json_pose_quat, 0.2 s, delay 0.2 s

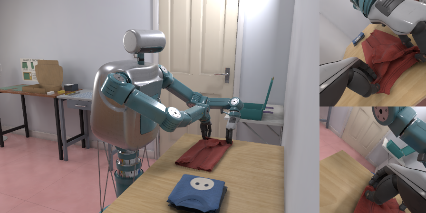R 390 240 16, 0 0 -100, 11 99 0, 18, tips 16 32 123, 21 65 124, 4 66 125. L 533 238 17, 0 -1 -100, -3 100 -1, 16, tips 16 -34 123, 21 -64 125, 4 -66 125. Base. Camera 789 -1272 580, -41 88 -24, 91 42 0
{"right": {"position": [0.390, 0.240, 0.016], "rotation": [0.001, 0.054, 0.999, 0.001], "gripper": 0.018, "thumb": [0.016, 0.032, 0.123], "index": [0.021, 0.065, 0.124], "middle": [0.004, 0.066, 0.125]}, "left": {"position": [0.533, 0.238, 0.017], "rotation": [0.002, -0.018, 1.000, -0.003], "gripper": 0.016, "thumb": [0.016, -0.034, 0.123], "index": [0.021, -0.064, 0.125], "middle": [0.004, -0.066, 0.125]}, "base": [0.000, 0.000, 0.000]}

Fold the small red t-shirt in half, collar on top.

{"right": {"position": [0.391, 0.240, 0.013], "gripper": 0.000, "thumb": [0.017, 0.053, 0.117], "index": [0.021, 0.051, 0.121], "middle": [0.004, 0.057, 0.122]}, "left": {"position": [0.533, 0.240, 0.014], "rotation": [0.001, -0.018, 1.000, 0.000], "gripper": 0.000, "thumb": [0.017, -0.047, 0.119], "index": [0.021, -0.054, 0.123], "middle": [0.004, -0.061, 0.123]}}
